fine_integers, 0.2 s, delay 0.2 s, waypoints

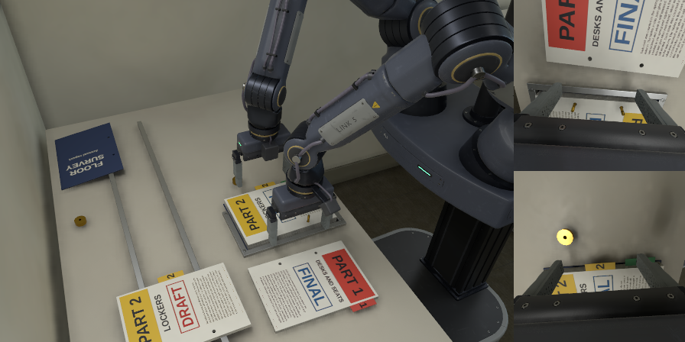R 463 -146 792, 1 -1 -100, -100 3 -1, 110. L 468 43 790, 0 -1 -100, 100 -3 0, 110. Base. Camera 820 605 1510, -32 -69 -65, -91 42 0
46305,-14630,79233,-21856,22547,-218,10988,46813,4268,78998,22524,21796,-56,11000,0,0,0

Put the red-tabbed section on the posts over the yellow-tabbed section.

44708,-12308,81951,-19517,24615,-183,6988,49111,6662,81795,24601,19453,-63,7300,12,-5,-4
